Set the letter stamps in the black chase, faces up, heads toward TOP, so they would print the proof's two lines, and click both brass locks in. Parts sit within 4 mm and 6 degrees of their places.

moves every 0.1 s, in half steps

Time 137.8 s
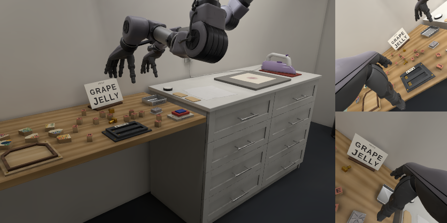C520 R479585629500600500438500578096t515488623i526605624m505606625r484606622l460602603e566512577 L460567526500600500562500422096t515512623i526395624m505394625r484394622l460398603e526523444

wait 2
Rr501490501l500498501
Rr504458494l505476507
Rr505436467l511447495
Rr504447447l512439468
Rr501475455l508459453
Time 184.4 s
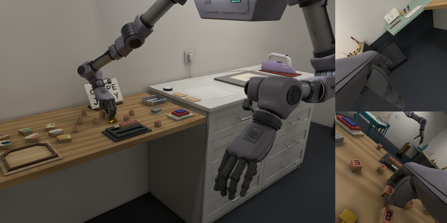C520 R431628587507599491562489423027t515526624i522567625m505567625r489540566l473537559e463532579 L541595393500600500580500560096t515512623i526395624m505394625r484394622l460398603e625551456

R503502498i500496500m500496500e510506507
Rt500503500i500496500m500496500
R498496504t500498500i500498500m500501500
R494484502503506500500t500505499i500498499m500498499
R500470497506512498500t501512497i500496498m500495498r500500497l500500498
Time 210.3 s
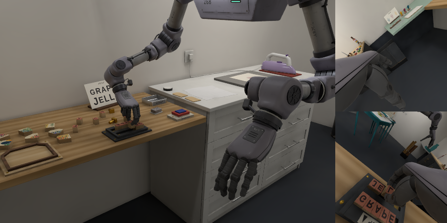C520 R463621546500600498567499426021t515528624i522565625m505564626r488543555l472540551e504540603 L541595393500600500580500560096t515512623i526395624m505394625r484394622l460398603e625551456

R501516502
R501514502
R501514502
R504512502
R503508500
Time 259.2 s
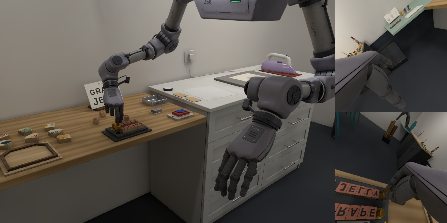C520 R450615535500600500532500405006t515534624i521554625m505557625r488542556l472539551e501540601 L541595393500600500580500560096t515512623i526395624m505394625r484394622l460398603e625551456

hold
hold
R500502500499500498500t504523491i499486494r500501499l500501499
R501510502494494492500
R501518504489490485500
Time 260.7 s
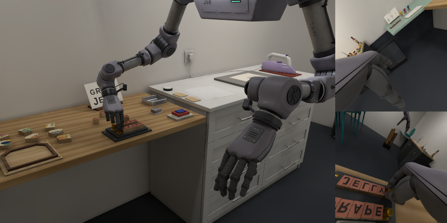C520 R450624536508600495537493407006t515534624i521554625m505556625r488543555l472540551e499544595 L541595393500600500580500560096t515512623i526395624m505394625r484394622l460398603e625551456

R501506502t503529487i499483492m500486493r500500501l500500501
R501512502t506544474i498474486m500478487
R501516502t508549466i498470482m500474483
R501520502
R501524502t509549465i498472483m500473482
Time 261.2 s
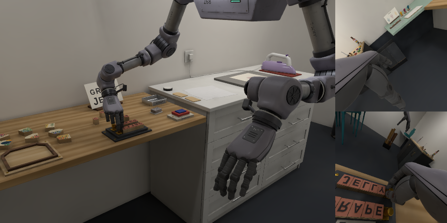C520 R450624536507600495537492407003t515537623i521553625m505557625r488543556l472540551e499544594 L541595393500600500580500560096t515512623i526395624m505394625r484394622l460398603e625551456

R503526500l500500499
hold
R500524500503500500500
hold
hold
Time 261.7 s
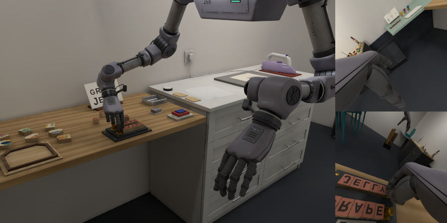C520 R450625536508600495537492407003t516537622i521552625m505558625r488543556l472540551e499545593 L541595393500600500580500560096t515512623i526395624m505394625r484394622l460398603e625551456

R500516500
R500508500
R500502500
R500496500
R499496498
R499496498
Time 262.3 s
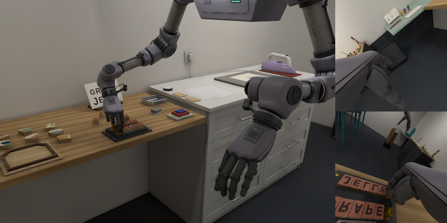C520 R450624536507600496537493407003t516537623i521552624m505558625r488543556l472540550e499545594 L541595393500600500580500560096t515512623i526395624m505394625r484394622l460398603e625551456

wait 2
R500498500t503528487i499486493m500485492
R500500500t500501500i500499500m500499500
R500502500t500499500i500501500m500501500
hold
Rt500500499i500500499m500500499
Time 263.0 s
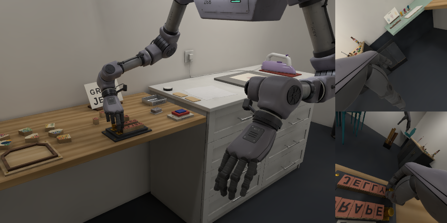C520 R450624536507600496537493407007t516535623i521554625m505560626r488543556l472540550e499544594 L541595393500600500580500560096t515512623i526395624m505394625r484394622l460398603e625551456

Ri500501499m500500499
Rt500496500i500505500m500504500
Rt500491501i501512500m500509500r500498504l500499504
Rt500489502i501515500m500510500r500497506
R498498501t500489502i501510500m500505500r500497507l500499504
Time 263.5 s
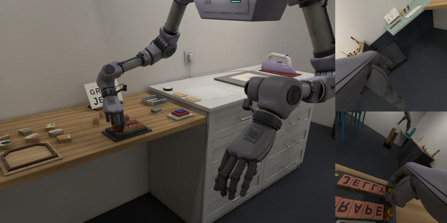C520 R450624536507600496537493407022t515529623i522565625m505567625r488541559l472540553e499545594 L541595393500600500580500560096t515512623i526395624m505394625r484394622l460398603e625551456

R495480504t500491502i500503501m500501500r500499506l500499504
R486454505t500499500m500498500l500499504
R475428510t500503500l500499504
R466414515r500500501l500499503
R459426518t500503500
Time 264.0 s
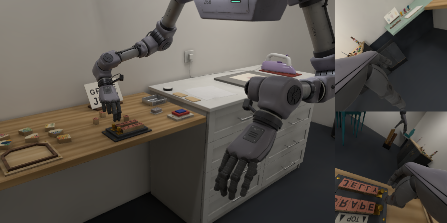C520 R446610538507600496537494407028t515525625i522568626m505568625r489540565l473538559e493535603 L541595393500600500580500560096t515512623i526395624m505394625r484394622l460398603e625551456

R456452517
R457478516
R462496516
R471500511
R482500506
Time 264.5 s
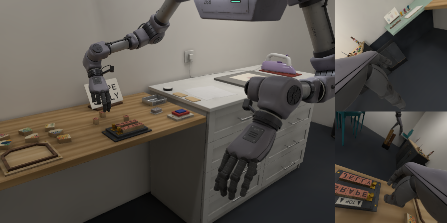C520 R435604542508600496537493407027t515526625i522568626m505567625r489540566l473538560e485530604 L541595393500600500580500560096t515512623i526395624m505394625r484394622l460398603e625551456

R492502503
R498504501
hold
hold
hold
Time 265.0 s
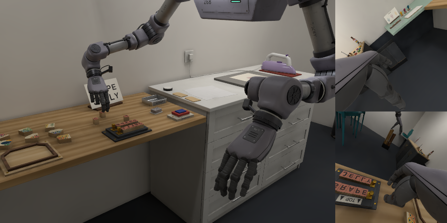C520 R434604543507600496537493407027t515526625i522568626m505567625r489540566l473538560e484530604 L541595393500600500580500560096t515512623i526395624m505394625r484394622l460398603e625551456

hold
hold
hold
hold
hold
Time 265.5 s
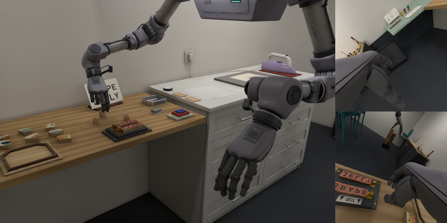C520 R434604543507600496537493407027t515526625i522568626m505567625r489540566l473538560e484530604 L541595393500600500580500560096t515512623i526395624m505394625r484394622l460398603e625551456

done
